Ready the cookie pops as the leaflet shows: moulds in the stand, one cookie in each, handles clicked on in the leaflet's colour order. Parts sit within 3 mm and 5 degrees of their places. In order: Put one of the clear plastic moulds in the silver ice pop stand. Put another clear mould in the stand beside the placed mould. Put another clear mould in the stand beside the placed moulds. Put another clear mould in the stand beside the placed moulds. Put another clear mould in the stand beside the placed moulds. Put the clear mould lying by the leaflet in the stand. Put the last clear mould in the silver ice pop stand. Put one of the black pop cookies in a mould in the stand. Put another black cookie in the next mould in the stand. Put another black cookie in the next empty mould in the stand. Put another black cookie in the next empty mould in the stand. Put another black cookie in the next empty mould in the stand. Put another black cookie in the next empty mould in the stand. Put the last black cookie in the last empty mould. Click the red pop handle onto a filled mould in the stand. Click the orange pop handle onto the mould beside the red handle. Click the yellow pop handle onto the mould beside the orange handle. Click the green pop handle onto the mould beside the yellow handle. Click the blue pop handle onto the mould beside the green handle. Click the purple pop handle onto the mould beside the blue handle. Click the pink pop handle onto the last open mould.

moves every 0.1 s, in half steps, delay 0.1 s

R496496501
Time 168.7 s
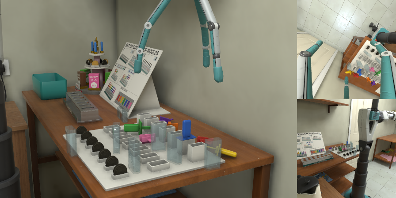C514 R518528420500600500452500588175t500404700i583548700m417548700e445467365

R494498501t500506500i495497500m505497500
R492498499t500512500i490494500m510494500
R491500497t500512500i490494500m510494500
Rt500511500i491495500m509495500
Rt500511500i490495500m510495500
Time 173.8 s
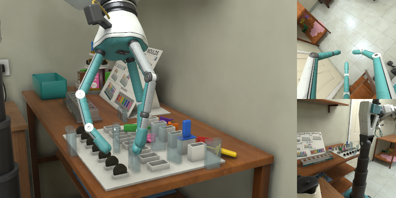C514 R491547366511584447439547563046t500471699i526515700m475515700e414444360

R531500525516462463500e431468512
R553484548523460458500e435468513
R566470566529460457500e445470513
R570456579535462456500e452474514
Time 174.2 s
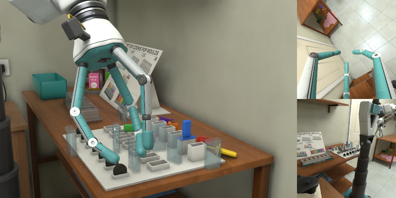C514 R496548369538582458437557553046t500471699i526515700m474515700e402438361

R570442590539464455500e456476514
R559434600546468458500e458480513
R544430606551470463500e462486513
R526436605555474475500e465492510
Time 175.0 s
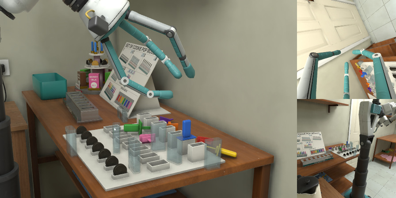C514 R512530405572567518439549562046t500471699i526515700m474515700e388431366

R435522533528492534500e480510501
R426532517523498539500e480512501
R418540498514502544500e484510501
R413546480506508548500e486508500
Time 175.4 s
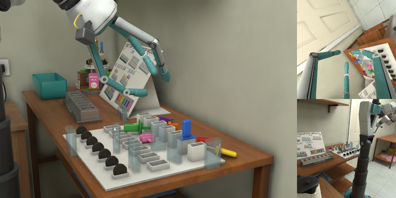C514 R500533413559573535429526566046t500471699i526515700m474515700e384430367

R412548462500512549500e492508501
R410548450494516550500e490508500
R413546440490520548500e494506499
R415542431485524545500e496504501
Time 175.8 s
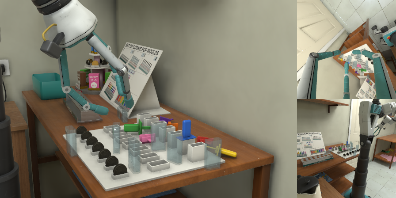C514 R483542407539586533430505571046t500471699i526515700m474515700e381431368

R421534426483526541500e498502500
R427528425480526538500e496504499
R433520428479526534500e500504498
R440516433479524530500e502504498
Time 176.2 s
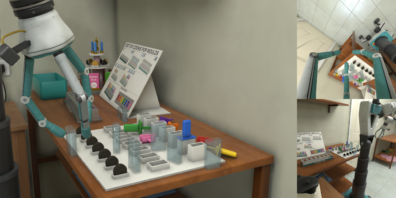C514 R467550393520596520441495581046t500471699i526515700m474515700e378431369

R447510438480522526500e502502498
R456506446481520519500e502504498
R464502455484516515500e508502499
R474500466488514512500e508502497
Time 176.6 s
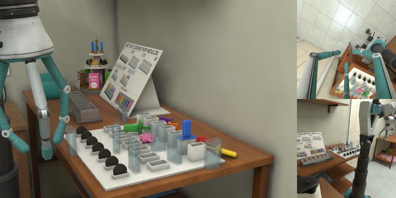C514 R456553380506600507454497589046t500471699i526515700m474515700e377431369

R482500477491510510500e510500496
R490498489e505508495
Re505506495
R500498502498500500500
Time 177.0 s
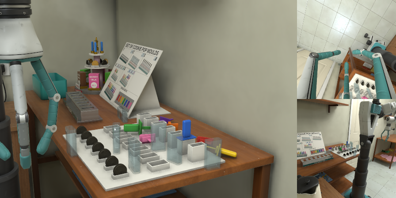C514 R452554374501600501460500592046t500471699i526515700m474515700e377431370

R501498504
hold
hold
hold
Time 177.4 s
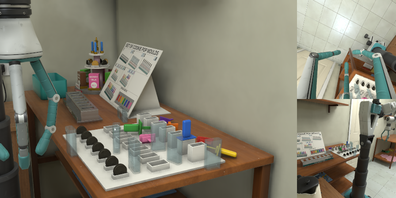C514 R452553374501600500461500592046t500471699i526515700m474515700e377430369

hold
R503498506
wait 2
R503498504
hold
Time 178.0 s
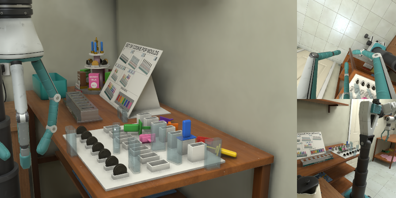C514 R452553374501600500460500592046t500471699i526515700m474515700e377430369

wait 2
B499500504
B497501512
B494503521
B491504531
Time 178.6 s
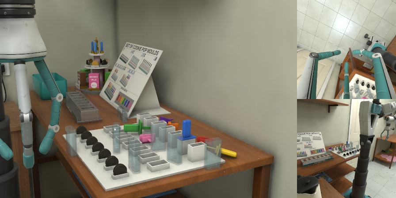C514 R454554375501600500459500591046t500471699i526515700m474515700e379430369

B488504541
B486505549
B484505557
B482506564
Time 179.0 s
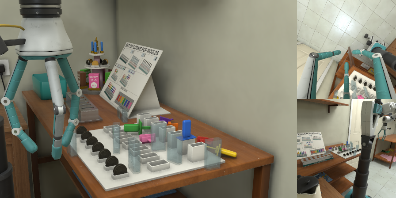C514 R462553384501600500449500586046t500471699i526515700m474515700e388430369

B480506570
B479507575
B478507579
B477508581
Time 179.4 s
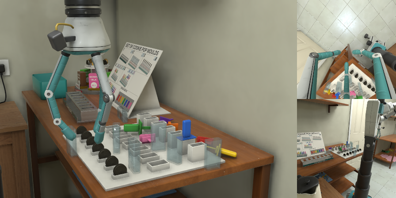C514 R475553401500600500433500574046t500471699i526515700m474515700e405430371

B476508582
B477507582
B477507581
B478507579
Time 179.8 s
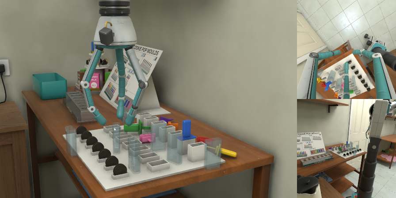C514 R484553424500600500417500555046t500471699i526515700m474515700e425430379

B479507575
B480506570
B481506565
B484506558
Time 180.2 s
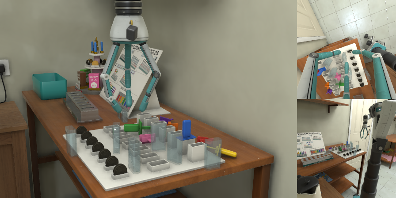C514 R489553447500600500406500535046t500471699i526515700m474515700e441431389

B486505550
B488504541
B491503532
B494502522
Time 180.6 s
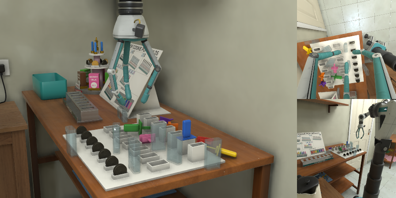C514 R489553463500600500402500521046t500471699i526515700m474515700e450431399

B497501512
hold
hold
hold
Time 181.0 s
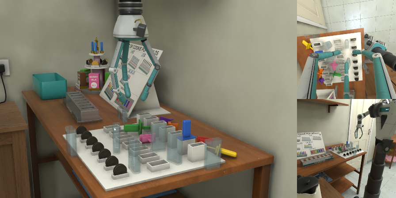C514 R488554467500600500401500516046t500471699i526515700m474515700e452431402

R496520503500498500500
R496544501500496500500
R496578501498492500500
R498596500498490502500e555554523
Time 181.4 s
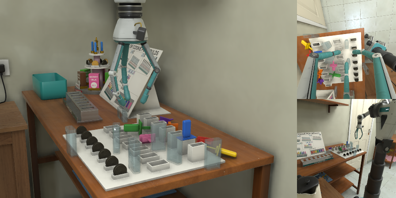C514 R488557467500600501401500515046t500471699i526515700m474515700e454432402

R498586500e548552522
R498560502500496500500e533540515
R496528501
hold
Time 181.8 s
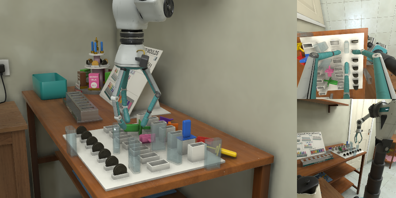C514 R488572467499600500401499511046t500471699i526515700m474515700e461439406

hold
hold
hold
R496502503
R496508503
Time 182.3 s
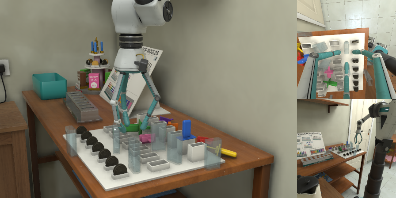C514 R488573467499600500401499511046t500471699i526515700m474515700e462440406

R496520503
R498532502
R498540502500502500500
R498540502t500503500i497498500m503498500
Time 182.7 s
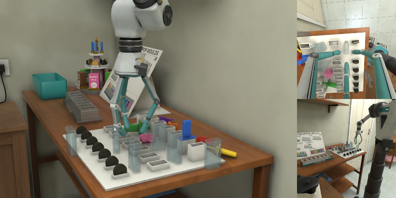C514 R488576467499600500401499511046t500471699i526515700m474515700e463441407

R496532503t500508500i492495500m508495500e518528509
R496522503t500512500i489493500m511493500
Rt500512500i489494500m511494500
Rt500503500i496498499m504498499
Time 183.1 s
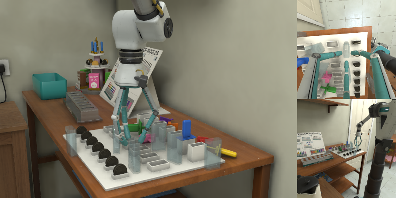C514 R488583467499600500401499512030t500479699i518511700m482511700e466445409

Rt500505498i492494497m507496497
Rt500509496i488490494m510494495
Rt500510496i488490495m510494496
Rt500511497i488489495m508495498
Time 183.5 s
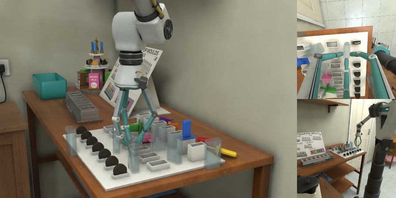C514 R488583467499600500401499512017t500483699i514510699m491505697e467445409

Rt500509498i490489496m505497499
Rt500507499i493490497m502499500
Rt500507498
Rm503499499
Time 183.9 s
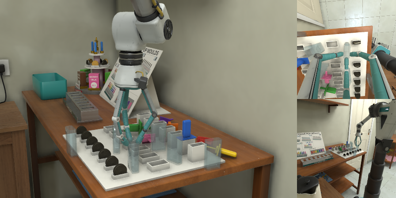C514 R488583467499600500401499512016t500483699i514510699m492505698e467445409

hold
hold
R498490500
R498478502t500508498i493489497
R497458505500498500500
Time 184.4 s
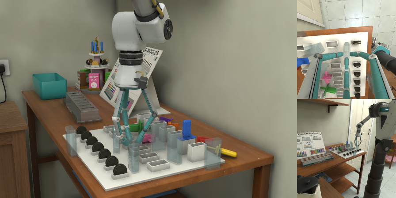C514 R488583467499600500401499512016t500483699i514510699m492505698e466445409

R492442512500496500500
R480428528500492500500e485474496
R468422550500484500500e492476503
R450418577500476500500e507480517
